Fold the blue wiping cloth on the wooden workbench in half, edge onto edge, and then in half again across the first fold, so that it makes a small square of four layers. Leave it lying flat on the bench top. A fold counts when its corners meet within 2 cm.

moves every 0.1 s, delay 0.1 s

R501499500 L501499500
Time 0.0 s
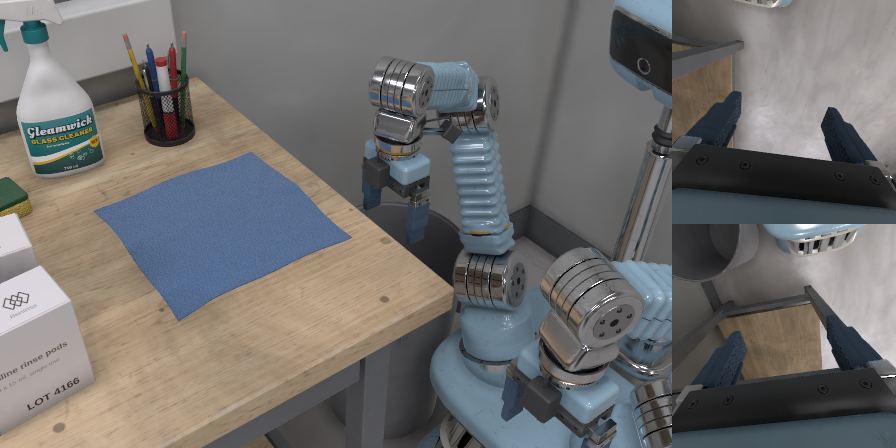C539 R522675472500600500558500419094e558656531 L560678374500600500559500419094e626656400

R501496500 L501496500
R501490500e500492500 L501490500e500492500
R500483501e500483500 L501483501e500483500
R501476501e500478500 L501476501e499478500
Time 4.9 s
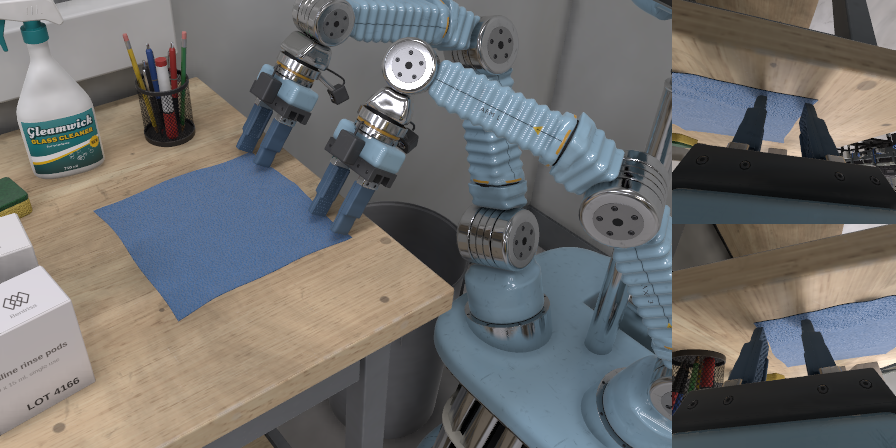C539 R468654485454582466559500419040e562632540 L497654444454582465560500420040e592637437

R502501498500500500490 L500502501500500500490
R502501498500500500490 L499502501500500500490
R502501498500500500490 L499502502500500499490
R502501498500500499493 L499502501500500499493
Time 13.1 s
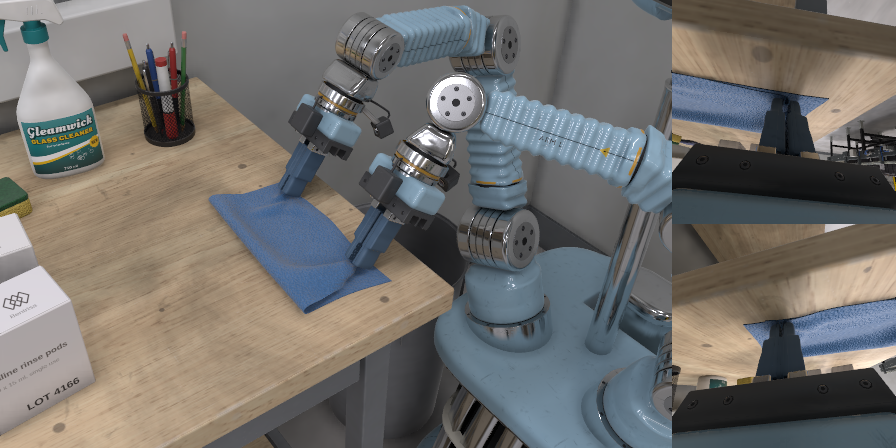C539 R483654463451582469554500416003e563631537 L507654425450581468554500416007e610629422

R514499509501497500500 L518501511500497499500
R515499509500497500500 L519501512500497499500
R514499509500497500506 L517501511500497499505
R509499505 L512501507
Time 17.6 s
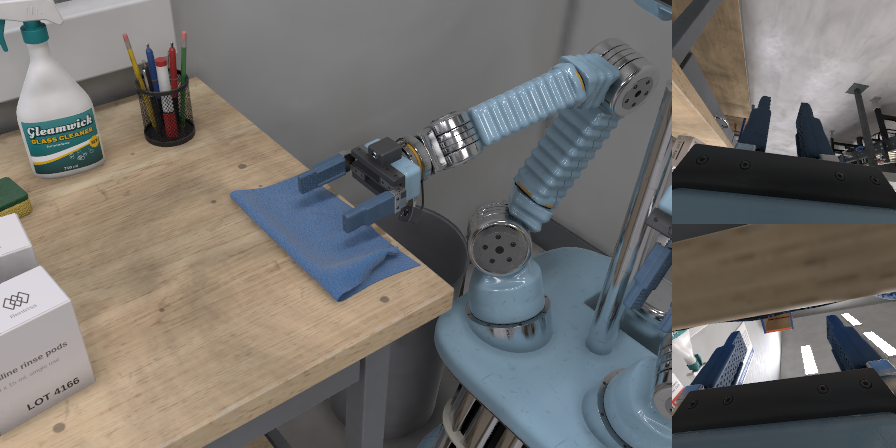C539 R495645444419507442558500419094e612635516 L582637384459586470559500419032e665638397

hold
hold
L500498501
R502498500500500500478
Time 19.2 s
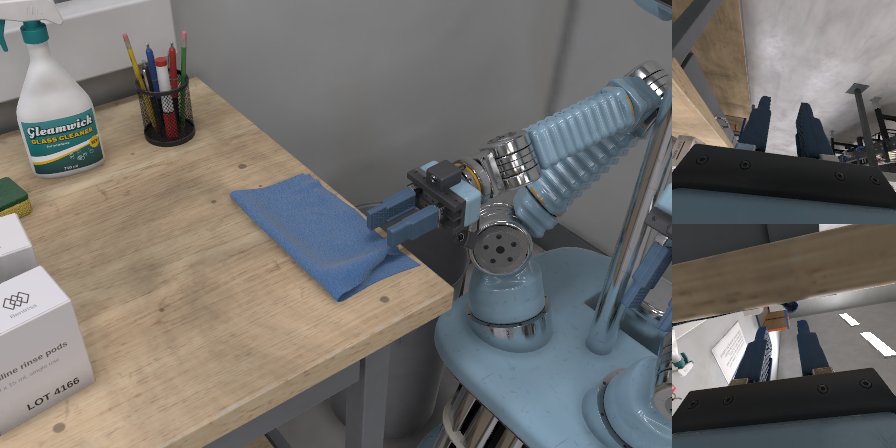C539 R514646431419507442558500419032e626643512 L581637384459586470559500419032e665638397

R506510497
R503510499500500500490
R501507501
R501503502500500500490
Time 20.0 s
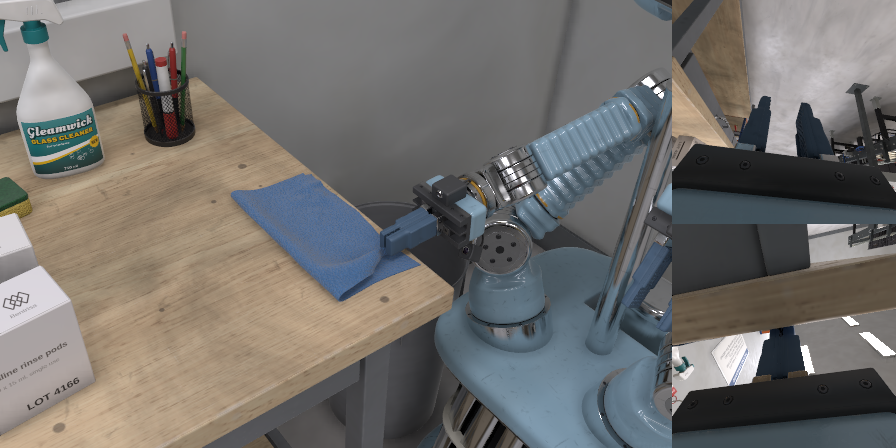C539 R516651430419506442558500419002e629645510 L581637384459586470559500419032e665638397

R501498501
R501498501500500499500
R500494502498500498500
R498490503494501496500
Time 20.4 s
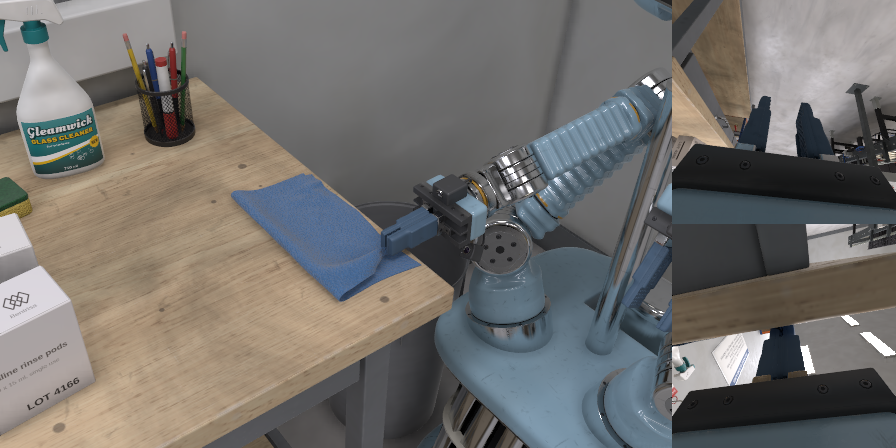C539 R516651430419507442558499419002e629645510 L581637384459586470559500419032e665638397

R498487503492501494500
R498487502492501494500
R498491502495500496500
hold
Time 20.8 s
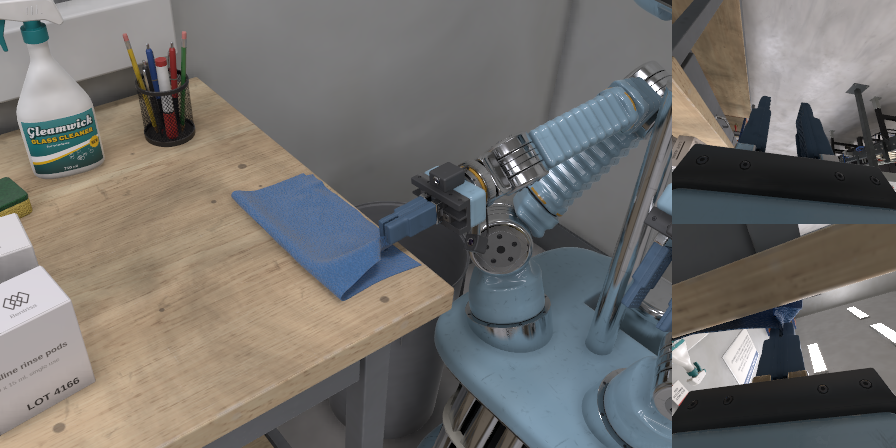C539 R515646431419507442557487419002e627643513 L581637384459586470559500419032e665638397

R500498501499500500500
hold
hold
hold
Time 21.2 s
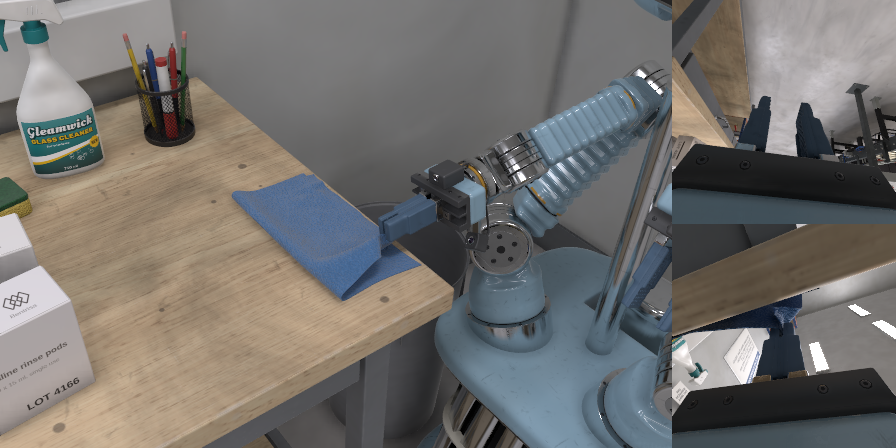C539 R515646431419507442557486419002e626643513 L581637384459586470559500419032e665638397

R502498504494500496500
R503498507488501491500
R504498508485502489500
R504499507484502489500
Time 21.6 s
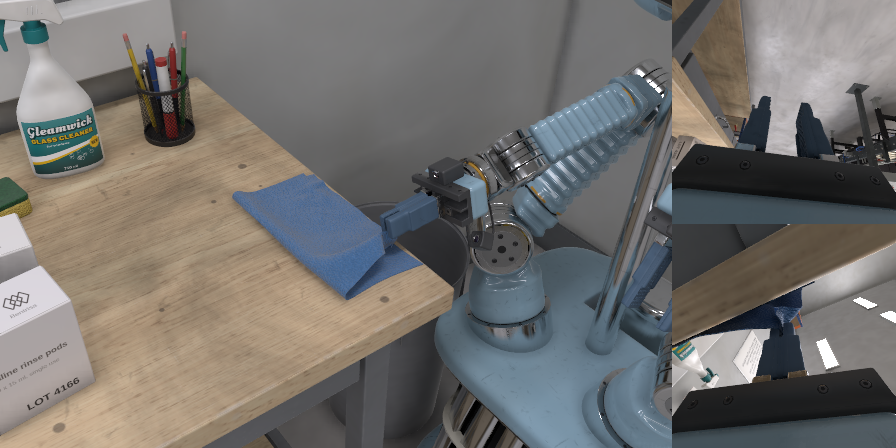C539 R516645432419507442554473420002e627643515 L581637384459586470559500419032e665638397

R503501507484501489500
R502504507486501490500
R500506506491501493500
R498506505497500498500
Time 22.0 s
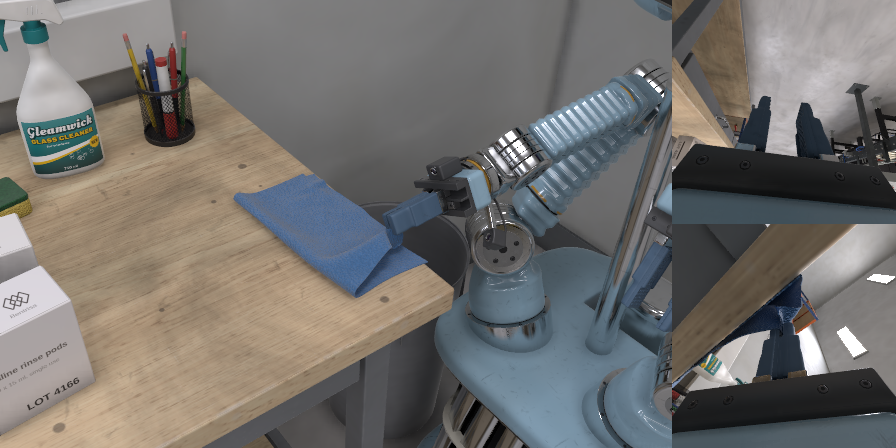C539 R517647435419507442547450427002e628644517 L581637384459586470559500419032e665638397

R496505505503500503500
R496505505508499505500
R497504504511499508500
R498503503514499510500
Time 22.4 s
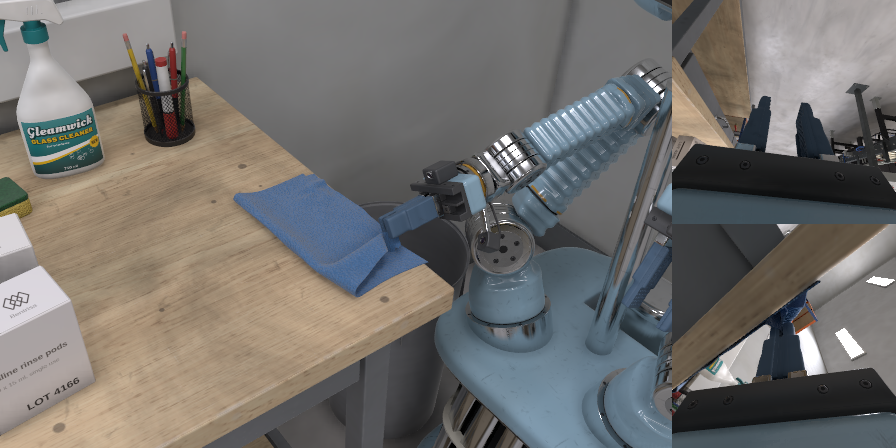C539 R516649436419507442550456425002e628644518 L581637384459586470559500419032e665638397

R499503501515499511500
R499502500515499511500
R500502500515499511500
R500501500515499510500
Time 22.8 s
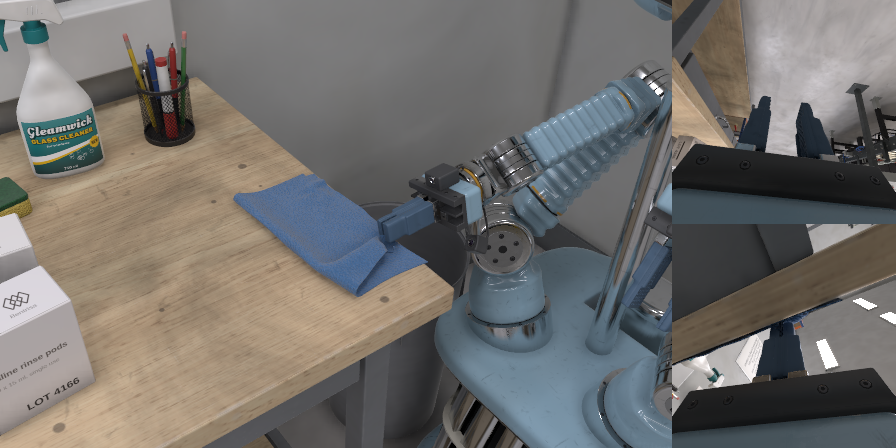C539 R515651437419507442556481419002e628645517 L581637384459586470559500419032e665638397

R500500500510499506500
hold
hold
R500496501493500496500
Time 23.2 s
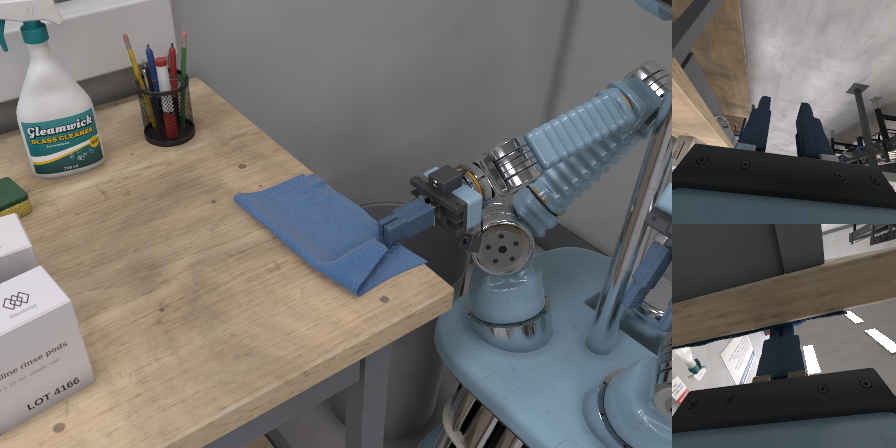C539 R516651436419507442558495418002e628645516 L581637384459586470559500419032e665638397

R499493502487501491500
R499492502484501489500
R499494502484502488500
R499495501483502488500
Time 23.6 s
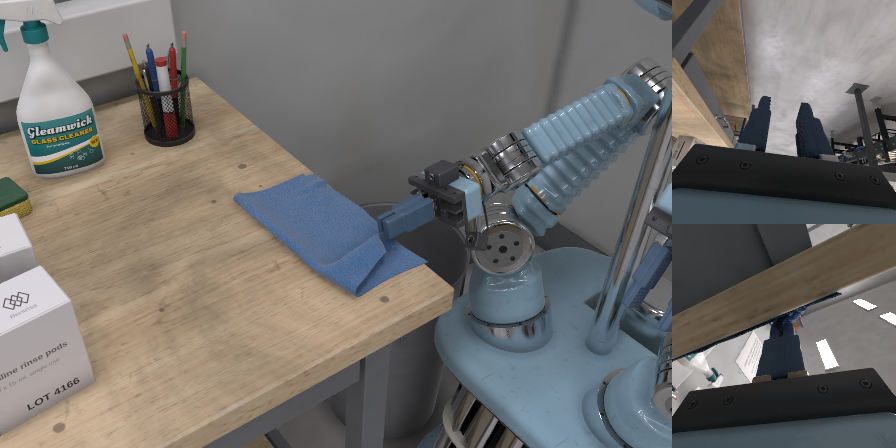C539 R515649437419507442555474420002e627644518 L581637384459586470559500419032e665638397

R499495501483502488500
R499496502484502489500
R499497502484502488500
R499498502484502488500
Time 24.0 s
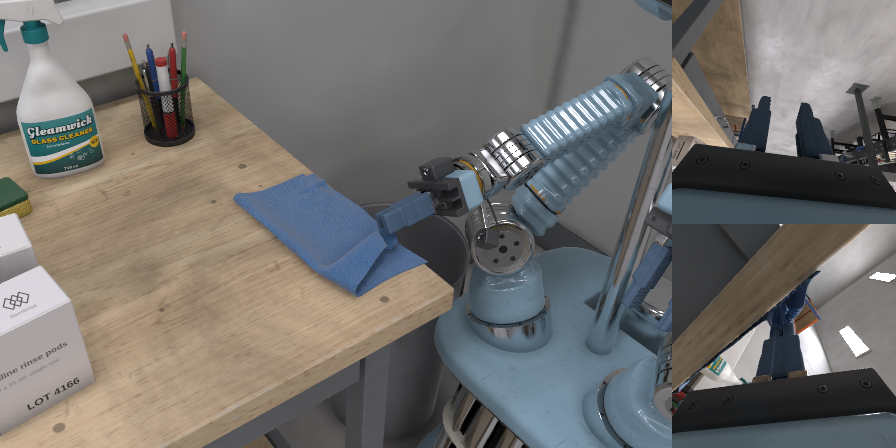C539 R515648437418507443546448428002e627644518 L581637384459586470559500419032e665638397

R499498502484501488500
R499498501485501488500
R499499501484502488500
R499499501484502489500
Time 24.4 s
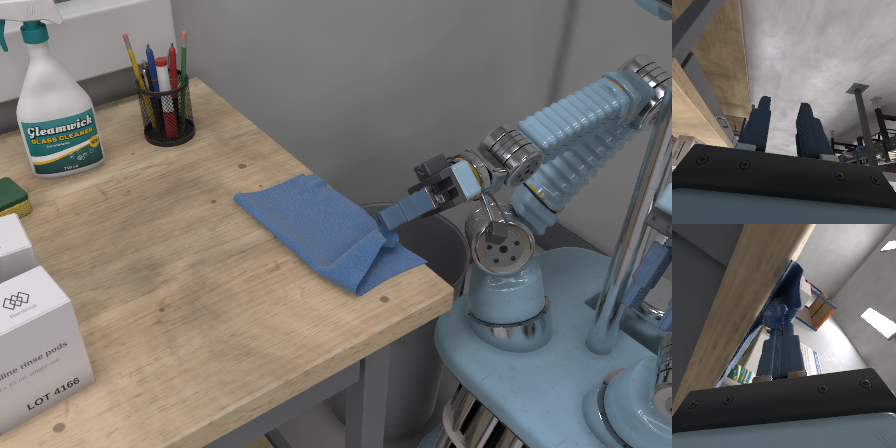C539 R514648437419509443534426441002e626643519 L581637384459586470559500419032e665638397

R500499502483501489500
R500499502483501489500
R500500502484501490500
R500500501490501494500
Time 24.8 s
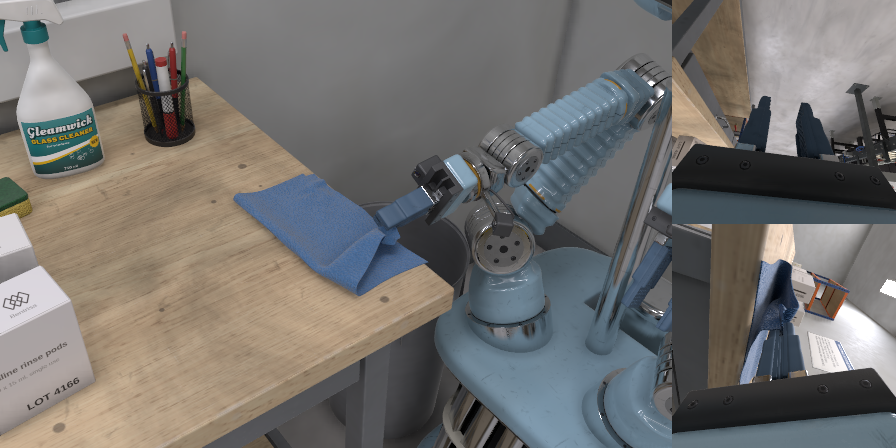C539 R514648437419508442520410460002e626643520 L581637384459586470559500419032e665638397

hold
hold
R501503500504499503500
R502507500509499507500
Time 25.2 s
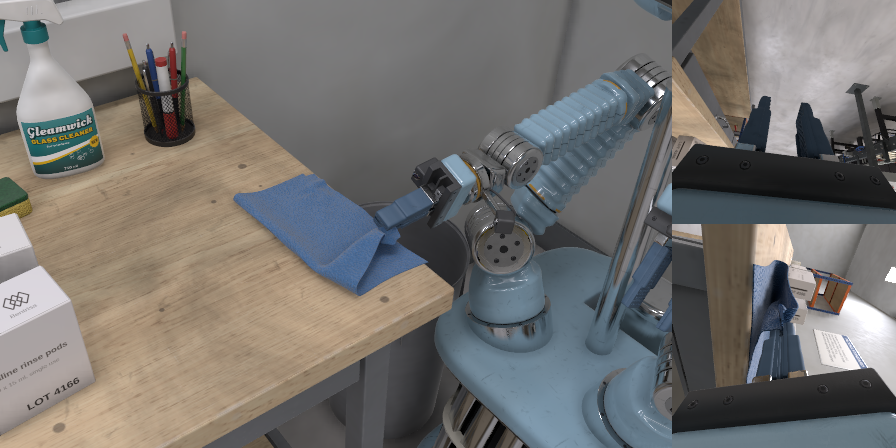C539 R514648437419507442517408465002e626643520 L581637384459586470559500419032e665638397

R503506500513499510500
R502504500515499511500
R502501499516499511500
R501500499516499511500
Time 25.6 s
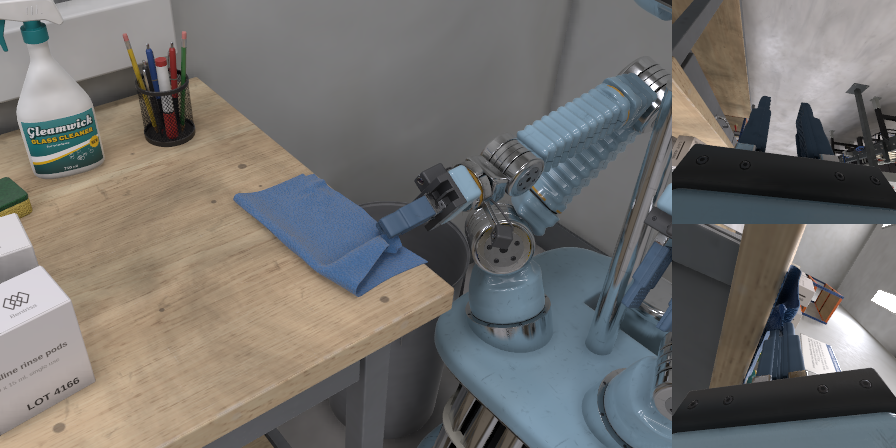C539 R515651437419507442529419449002e627644519 L581637384459586470559500419032e665638397

R502499500516499511500
R502499500516498511500
R502499500516498511500
R501499499516498511500
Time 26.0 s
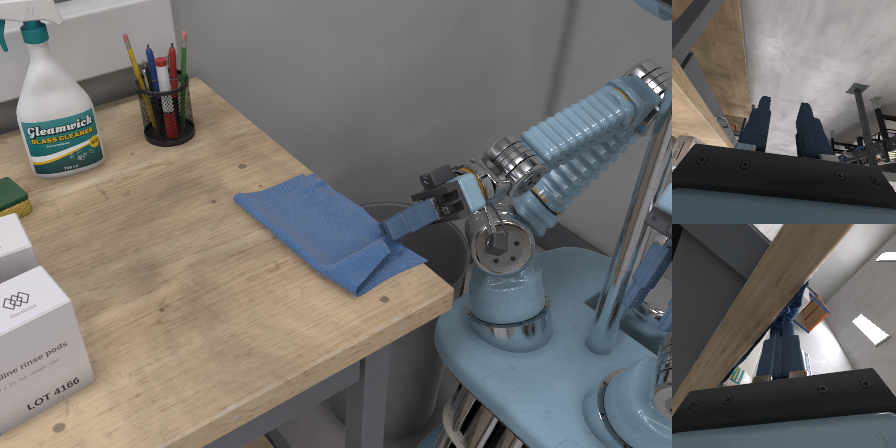C539 R516651436419507442542439433002e628645518 L581637384459586470559500419032e665638397

R501499499516499512500
R502499499516499512500
R502499499516499511500
R502500499516498511500
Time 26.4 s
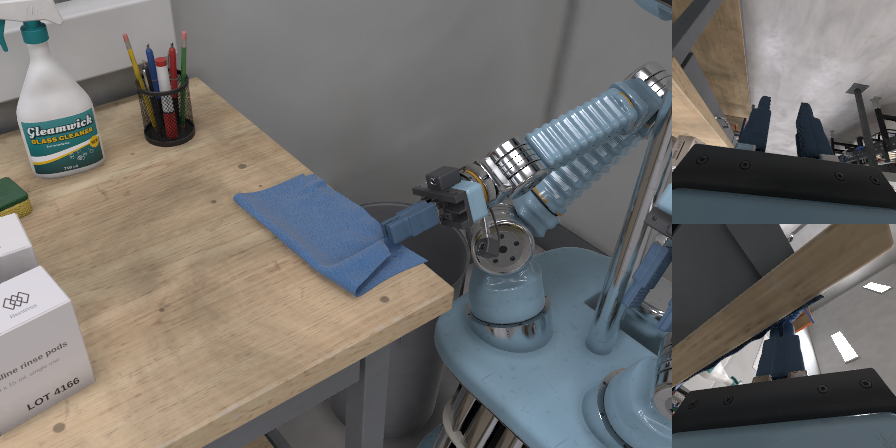C539 R517651436419507442552463423002e629645517 L581637384459586470559500419032e665638397

R502501498516498512500
R502502498515499511500
R502503498514499510500
R501505499512499508510
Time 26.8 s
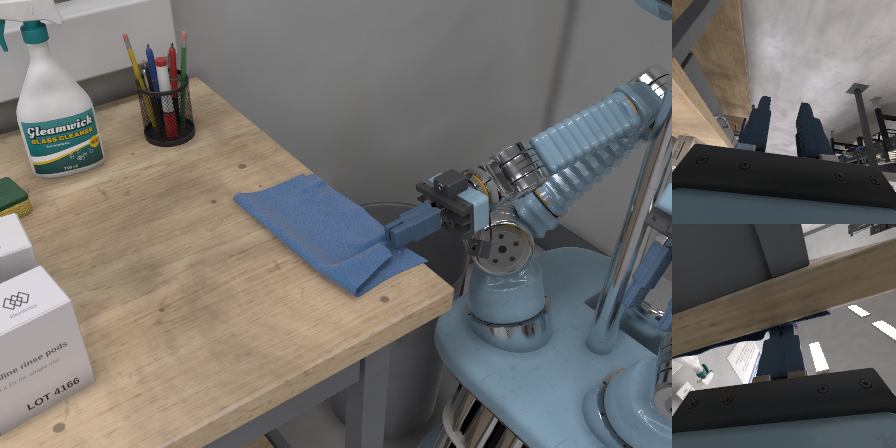C539 R518652434419507442557489418002e630646515 L581637384459586470559500419032e665638397

R501504500507499504507
R501502500502500501510
R501502499
R502502498
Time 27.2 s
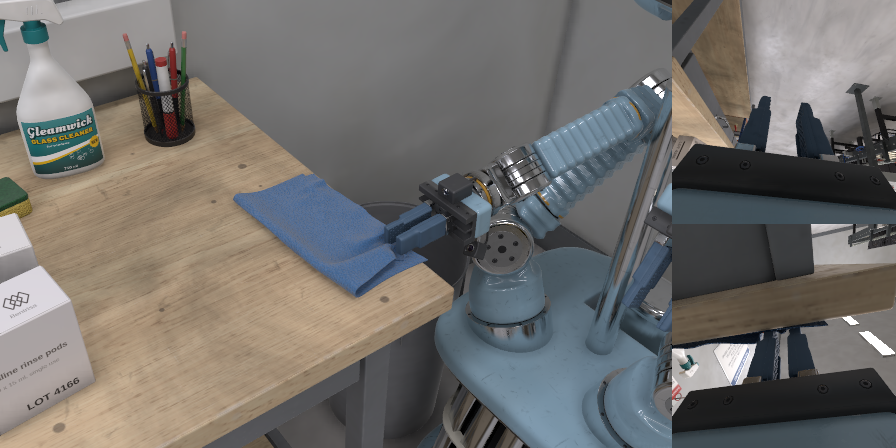C539 R518653434419506442558500419015e631647514 L581637384459586470559500419032e665638397

hold
hold
R500502500500500499508
R501502498
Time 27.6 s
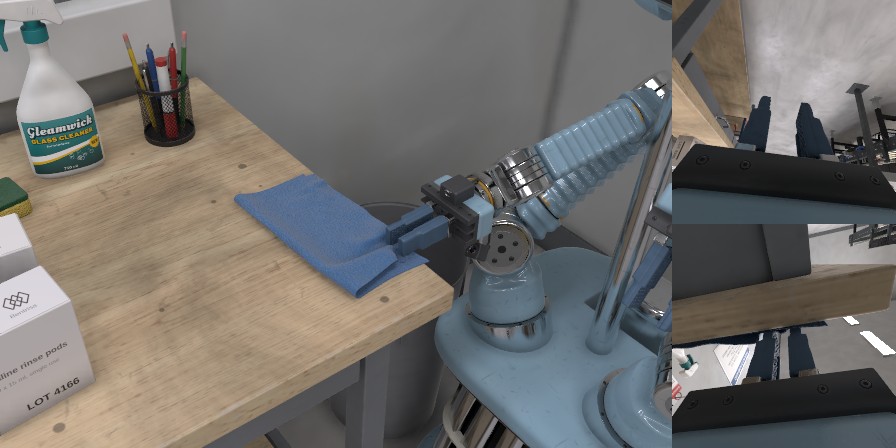C539 R519653433419506442558500418022e632647513 L581637384459586470559500419032e665638397

R501502498
hold
Re495496506
R500502500
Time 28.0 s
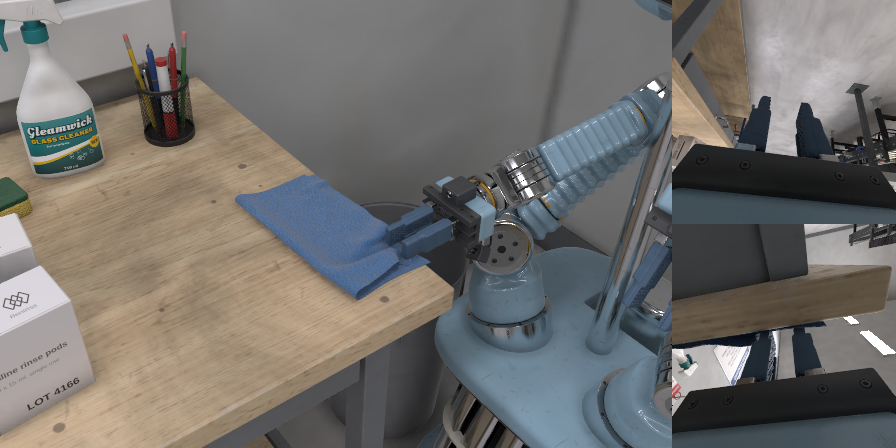C539 R519653433418505442558500418023e632648512 L581637384459586470559500419032e665638397

hold
R500502499501500499506
R501502499
R501502498
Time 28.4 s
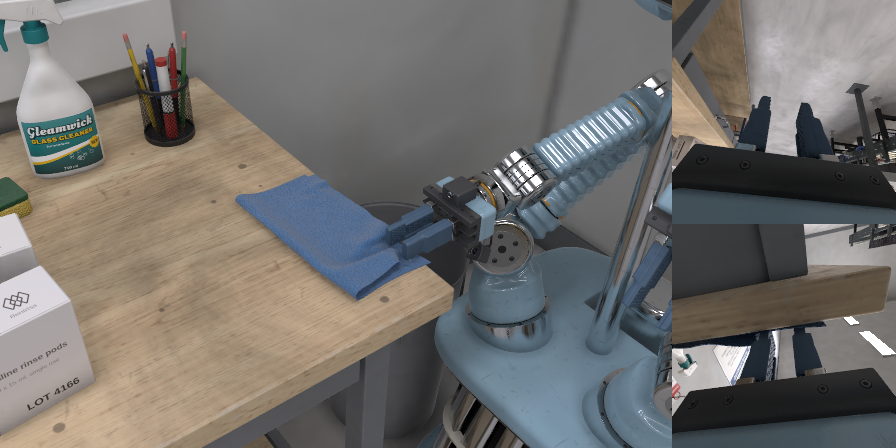C539 R519653432418506443558501418028e632647514 L581637384459586470559500419032e665638397

R502502498
R502500498
R501495499
R499488501
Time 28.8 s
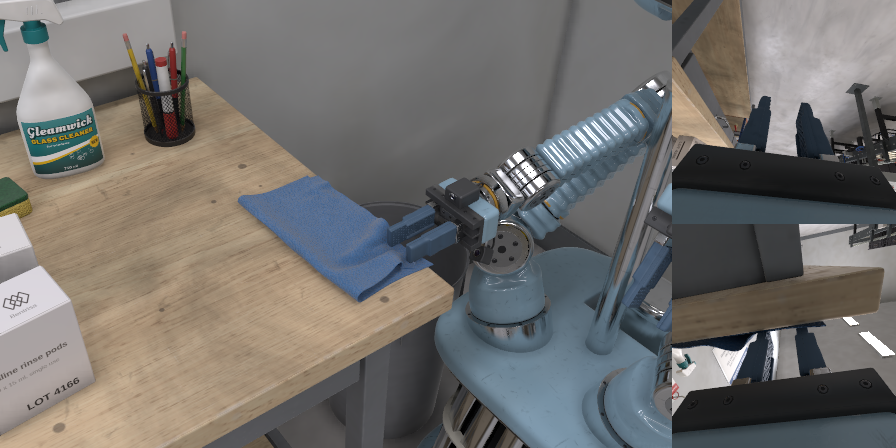C539 R520653431418506443558501418029e632648513 L581637384459586470559500419032e665638397

R497481504
R493478508
R486481516
R480486523
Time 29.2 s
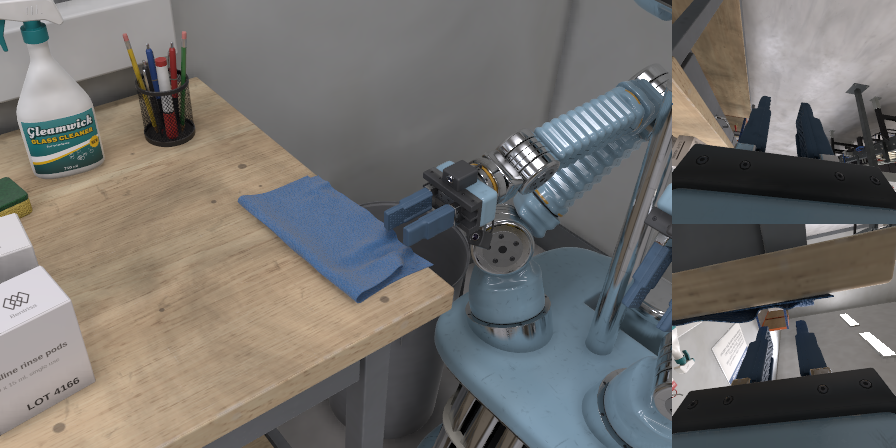C539 R518646433419507442558501418029e630646516 L581637384459586470559500419032e665638397

R476491528
R475495529499500500500
R475498530
R477499528
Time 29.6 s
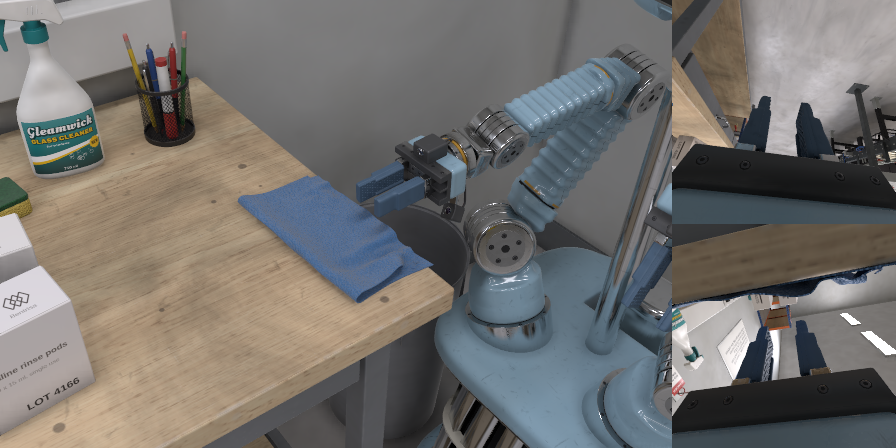C539 R509643444419507442558500419029e622641525 L581637384459586470559500419032e665638397

R486499518
hold
R500499501
hold
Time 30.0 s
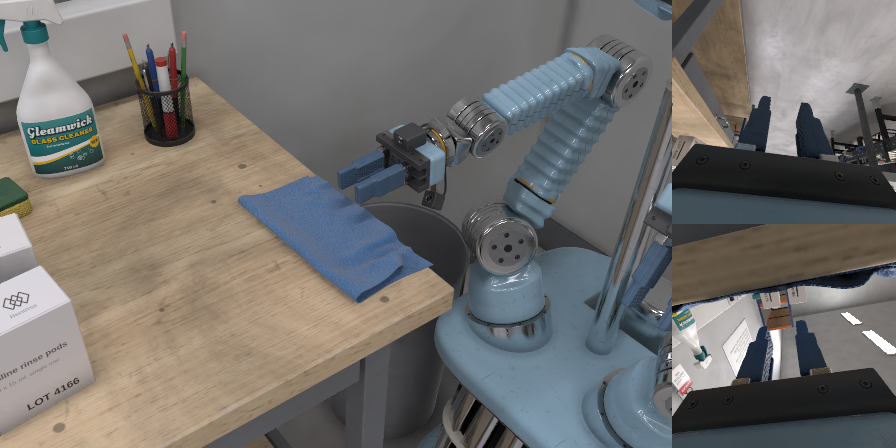C539 R504643450419507442558500419029e616639531 L581637384459586470559500419032e665638397

R500499501500500500504
R496499510
R489500524
R484503534
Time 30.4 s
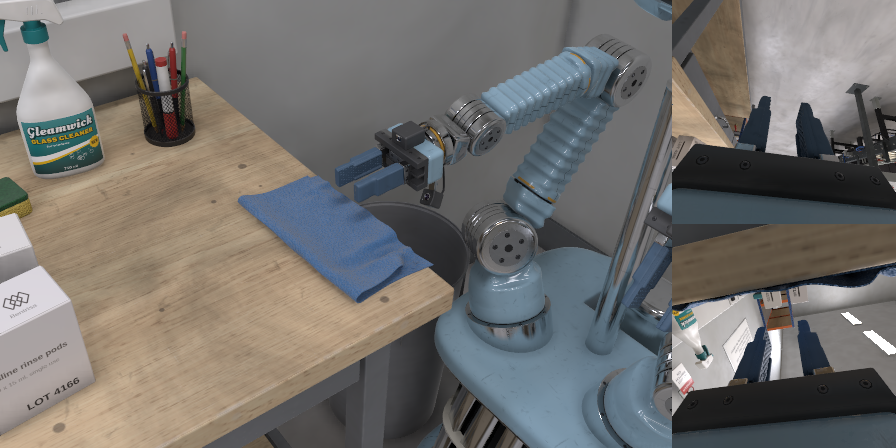C539 R503643453419507442558500419033e616639532 L581637384459586470559500419032e665638397

R483507535
R486510531
R489511526
R493513518
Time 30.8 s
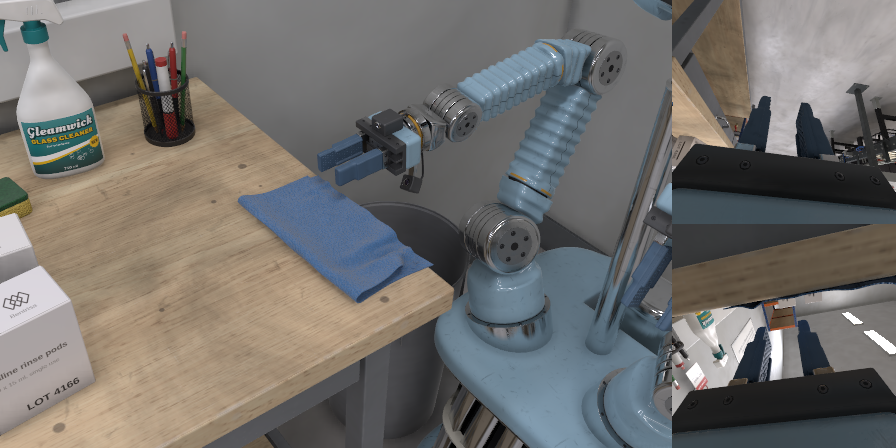C539 R497646466419507442558500419033e610641544 L581637384459586470559500419032e665638397

R496514510
R499513504
R499511502500501500493
R500508501
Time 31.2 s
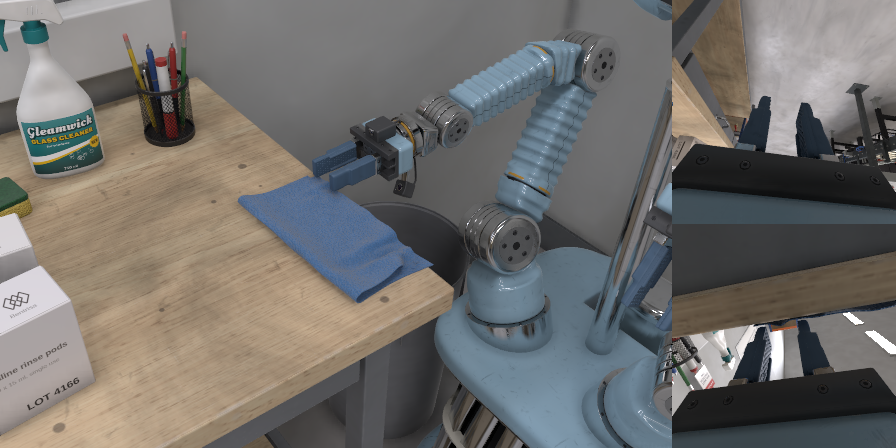C539 R495652470419507442558500419033e609643548 L581637384459586470559500419032e665638397

R501503500500500500486
R501502499
R501502499501500499490
R501502498501500499490
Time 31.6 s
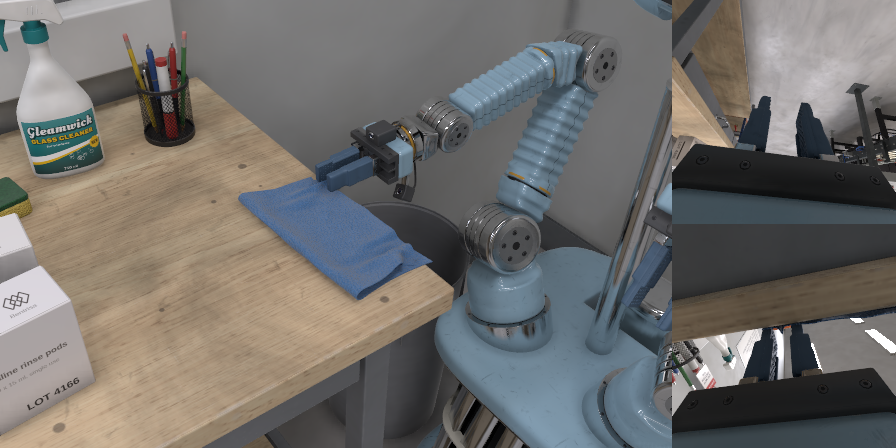C539 R495653469419505442558500418013e609642547 L581637384459586470559500419032e665638397

R501502499501500499491
R501502499
hold
hold
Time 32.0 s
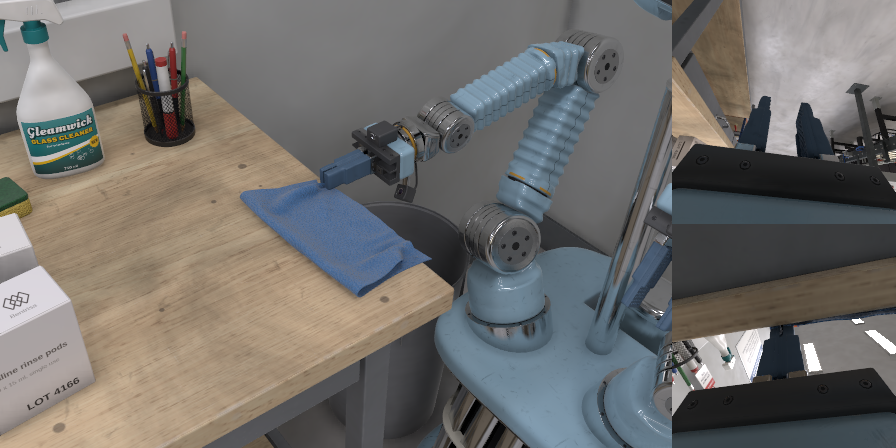C539 R495653469418506442558501418002e610642547 L581637384459586470559500419032e665638397

hold
R500500499
R500497499
R499496498
R497495497
R495496497
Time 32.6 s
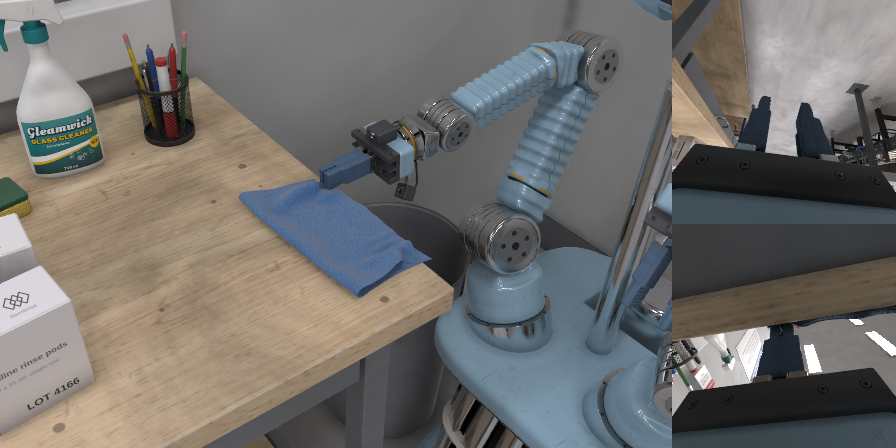C539 R495652469419507442558501418002e609642546 L581637384459586470559500419032e665638397

R494498496
R495499497
hold
hold
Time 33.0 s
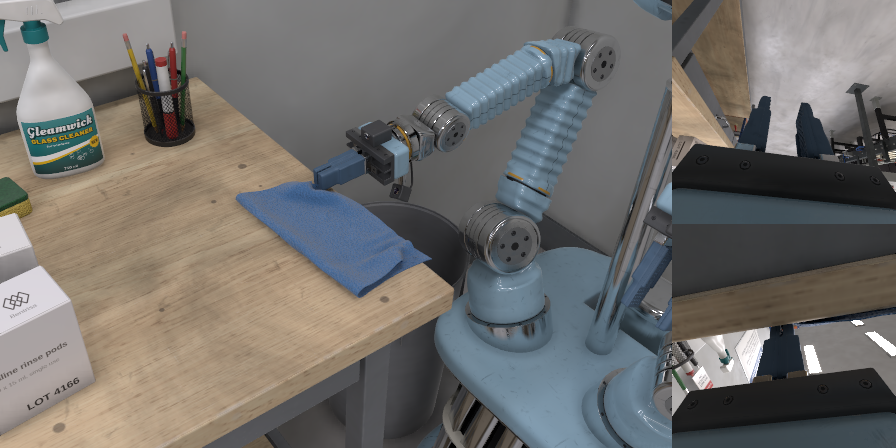C539 R493652467419507442558501418002e607640545 L581637384459586470559500419032e665638397

R501498501
R502494501504499503500
R502489500509499506500
R502486499513499509500
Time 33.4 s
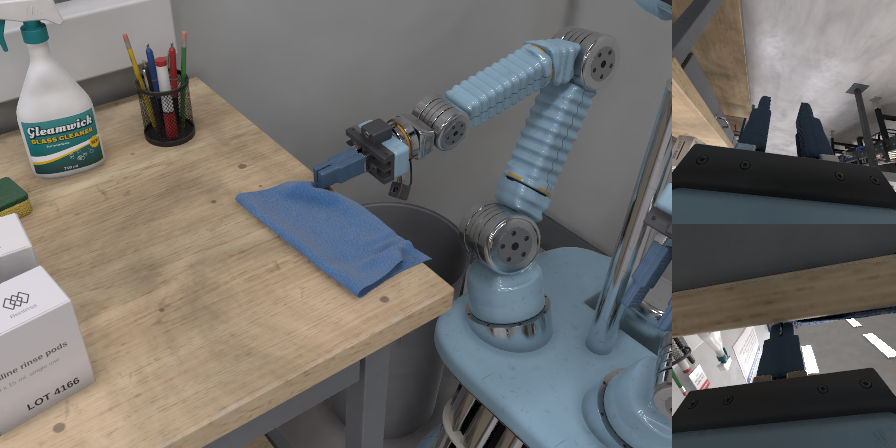C539 R493650467419507442558505419002e607640545 L581637384459586470559500419032e665638397

R502485499515499511500
R501486499515498512500
R500487498516498511500
R499488497516499511500
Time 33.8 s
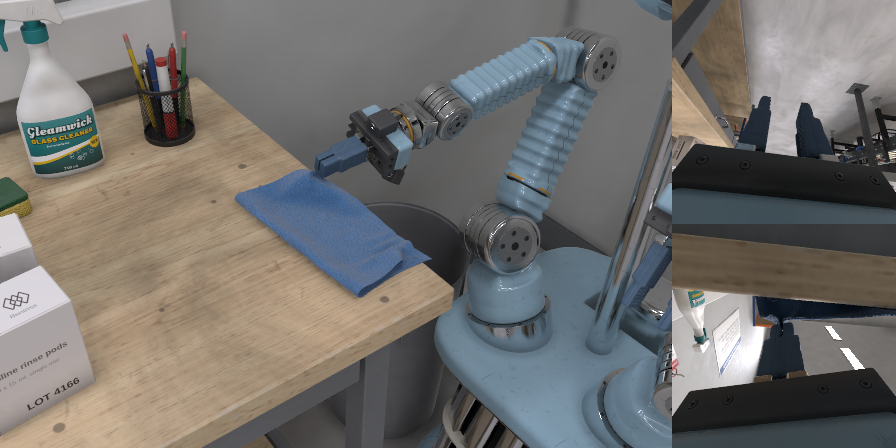C539 R494645466419507442557530424002e608641545 L581637384459586470559500419032e665638397

R499489497515499511500
R499493499509499508500
hold
R500499500
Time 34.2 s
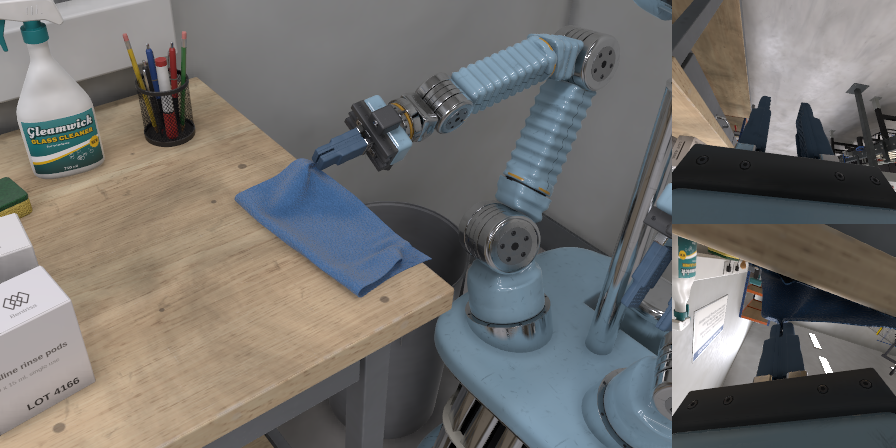C539 R493642465419507442553550431002e607640544 L581637384459586470559500419032e665638397

hold
hold
hold
R501502501501499500500 L487499508500508501504
R501506502 L474499515499516502500
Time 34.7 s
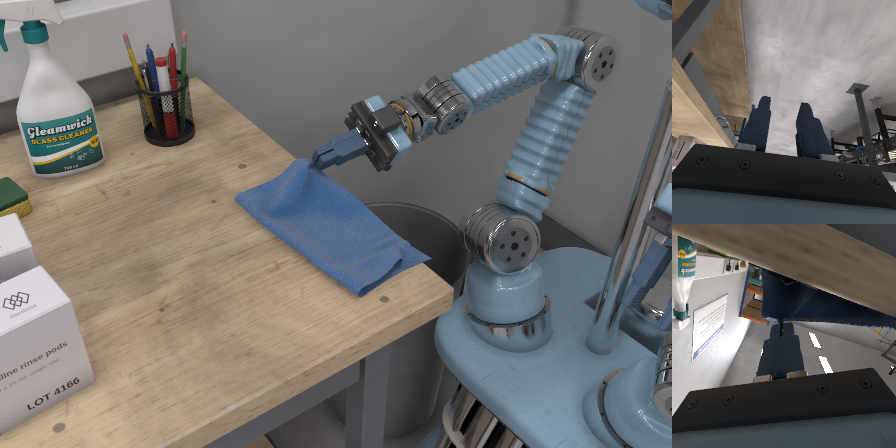C539 R493642465419506442553550431002e607640544 L581637384459586470559500419032e665638397

R500508503500498500500 L467499520499520502500
R500508503 L469499519499519503504
R500508502500498500500 L469499519499520503500
R500507502 L471499518499520503500
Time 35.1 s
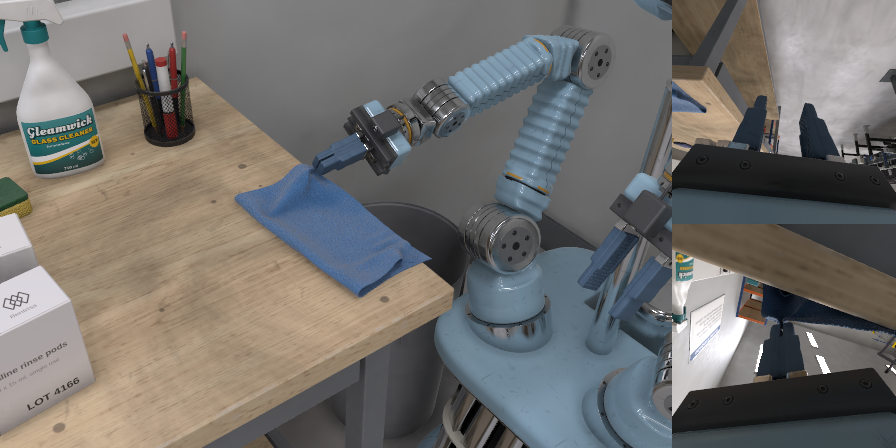C539 R493645466420507440555550433002e606641547 L569637391451585480537500407040e661636397

R500506502500499499500 L471499519499520502500
R500506503498499498500 L472499518500519502504
R500506503497499497500 L472499518500519502500
R500506502495499496500 L473500518500519502500
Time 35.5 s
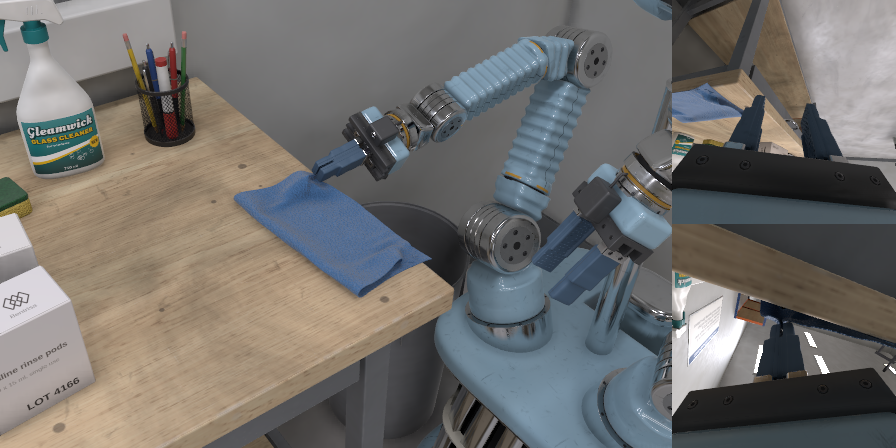C539 R493648467421507439556549433002e605641549 L557637399445583494510500401044e655633399

R499504502493500495500 L475500518500520502500
R499503503490500493500 L475500518501520502500
R498503503488501490500 L475500518501520501500
R498502503486501489500 L476500518500519501500
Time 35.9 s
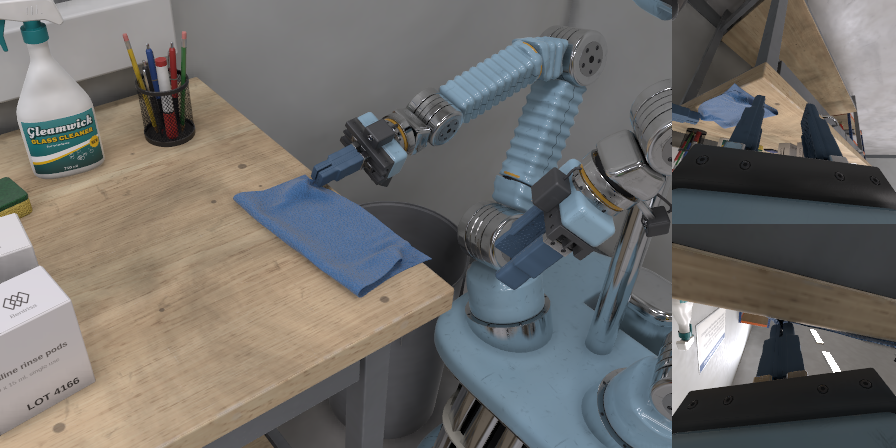C539 R493651468422507438560537429002e603642551 L546637406444582510482500402044e647631402

R498501503485501488500 L477500517500519501500
R499501503485501488500 L478501516500519500500
R499503502487501490500 L478502516500520500500
R500504501490501492500 L478503515500520500500
